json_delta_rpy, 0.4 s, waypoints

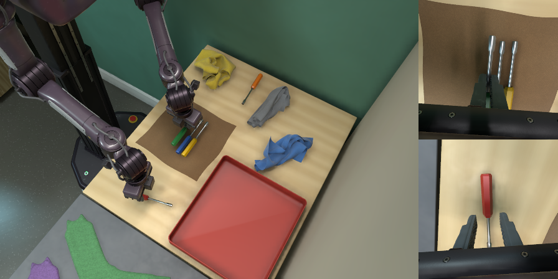R 419 -253 855, 1 0 -100, -30 95 0, 35. L 399 32 849, 0 18 -98, 100 -1 -1, 6. Base. Camera 799 -510 1957, -24 42 -88, 85 53 2

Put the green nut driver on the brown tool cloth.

{"right": {"position": {"x": -0.2, "y": -3.6, "z": -22.5}, "rotation": {"roll": 0.0, "pitch": 0.1, "yaw": -3.0}}, "left": {"position": {"x": -2.0, "y": -7.7, "z": -18.9}, "rotation": {"roll": -0.3, "pitch": -0.1, "yaw": 0.0}, "grip": 0.00}, "base": {"forward": -0.1, "left": -0.1, "turn_left": 0.0}}
